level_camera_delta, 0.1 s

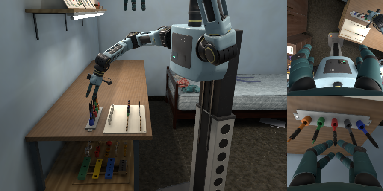R -307 474 1272, -38 92 -5, 12 0 -99, 9, tips 18 -12 132, 19 13 132, -19 9 130, -19 -9 130. L -39 -6 1007, 0 100 0, -32 0 95, 112, tips 19 66 131, 19 -66 131, -19 -66 131, -19 66 131. Base. Camera 614, 0 35 94, 100 0 0

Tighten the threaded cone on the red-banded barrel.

R503500492500435500511t500494499i500505499m500507500r500494500 L500500500
